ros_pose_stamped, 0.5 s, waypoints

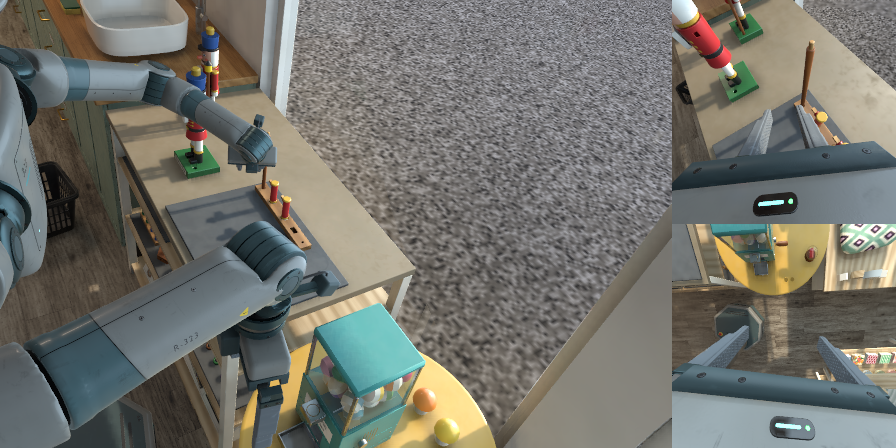R 408 -496 482, 0 0 -100, 0 -100 0, 128. L 628 395 163, 13 63 -76, 98 -21 0, 45. Base. Camera 284 -872 1168, 35 66 -67, 93 -33 16
right_pose: {position: {x: 0.4084, y: -0.4963, z: 0.4822}, orientation: {x: -1.000, y: 0.000, z: 0.001, w: 0.000}}
right_gripper: {position: 0.1280}
left_pose: {position: {x: 0.6279, y: 0.3948, z: 0.1633}, orientation: {x: -0.731, y: -0.589, z: -0.267, w: 0.218}}
left_gripper: {position: 0.0452}
base: {forward: 0.0000, left: 0.0000, turn_left: 0.000}

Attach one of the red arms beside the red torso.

right_pose: {position: {x: 0.4082, y: -0.4966, z: 0.4821}, orientation: {x: -1.000, y: 0.000, z: 0.000, w: 0.001}}
left_pose: {position: {x: 0.7194, y: 0.3052, z: 0.1445}, orientation: {x: -0.627, y: -0.753, z: -0.128, w: 0.153}}
base: {forward: 0.0000, left: 0.0000, turn_left: -0.001}
